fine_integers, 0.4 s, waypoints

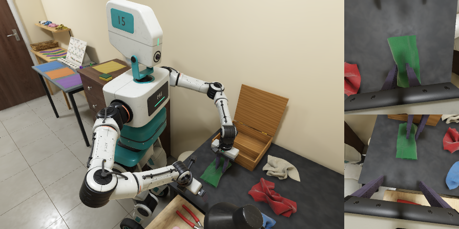R 401 -163 56, 13 39 -91, 95 -30 0, 128. L 487 39 34, 0 0 -100, -97 26 0, 29. Base. Camera 543 -703 883, -35 74 -58, 91 42 0
40093,-16317,5626,-22977,-16826,-4999,12800,48699,3853,3409,-19147,24891,21,2944,0,0,0

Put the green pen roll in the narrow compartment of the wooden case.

40093,-16317,5626,-22979,-16828,-5001,12800,48536,3875,3895,-19037,24975,21,4844,1,-7,-1
